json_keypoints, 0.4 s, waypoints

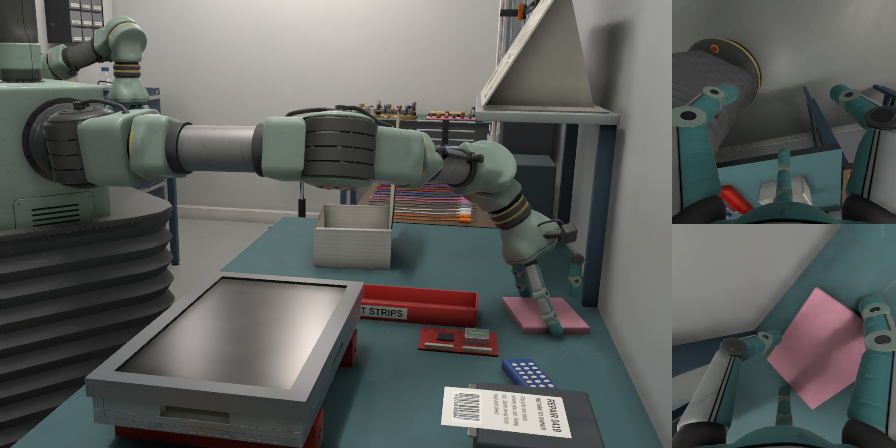R 634 -612 39, 47 -36 -81, -64 50 -59, 114, tips 0 -12 147, 79 46 142, -79 46 142. L 353 368 191, 0 0 -100, 56 83 0, 112, tips 0 64 147, 55 -32 146, -55 -31 147. Base. Camera -297 -1189 404, 61 75 -24, 78 -63 1
{"right": {"points": [578.5, -569.3, 136.5, 677.2, -645.4, 78.7, 591.7, -578.8, 0.1], "thumb": [0.0, -11.7, 146.7], "index": [79.2, 45.9, 142.2], "middle": [-79.1, 46.0, 142.2]}, "left": {"points": [353.4, 368.2, 311.1, 390.3, 422.4, 191.0, 316.1, 313.8, 191.3], "thumb": [0.0, 64.3, 146.5], "index": [55.5, -32.2, 146.5], "middle": [-54.6, -31.5, 146.8]}, "base": [0.0, 0.0, 0.000]}

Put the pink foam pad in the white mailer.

{"right": {"points": [578.7, -569.7, 134.7, 673.4, -642.7, 73.3, 596.1, -582.6, 2.0], "index": [70.2, 40.9, 146.2], "middle": [-70.1, 41.0, 146.2]}, "left": {"points": [353.1, 368.4, 311.2, 390.2, 422.8, 191.1, 315.7, 313.7, 191.4], "thumb": [0.0, 64.6, 146.6], "index": [55.8, -32.4, 146.4], "middle": [-55.0, -31.6, 146.7]}}
